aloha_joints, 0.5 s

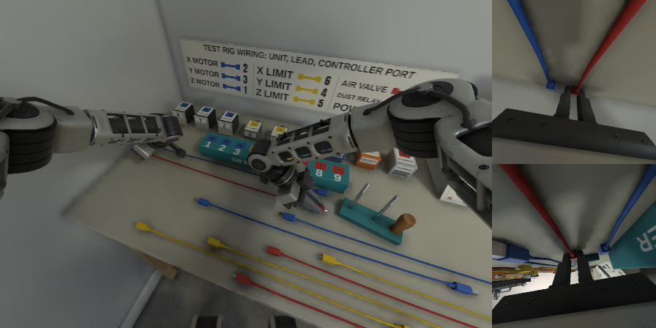R joints 84 9 -125 77 93 -104 1, 385 -189 15, -28 -72 -64, 93 -36 0, 13. L joints 81 22 -122 56 53 -76 -57, 600 353 15, 28 71 -64, -93 37 0, 13. Torso joints 388. Base. Head 0 48. Camera 118 0 480, 67 0 -74, 0 -100 0
[1.411, 0.383, -2.132, 0.980, 0.923, -1.327, -0.995, 0.12, 1.465, 0.149, -2.186, 1.342, 1.620, -1.811, 0.012, 0.12, 0.388, 0.000, 0.000, 0.000, -0.001, 0.839]

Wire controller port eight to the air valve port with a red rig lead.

[1.531, 0.439, -2.070, 1.142, 0.984, -1.431, -1.009, 0.00, 1.598, 0.231, -2.141, 1.462, 1.666, -1.834, -0.008, 0.00, 0.390, 0.000, 0.000, 0.000, -0.001, 0.839]
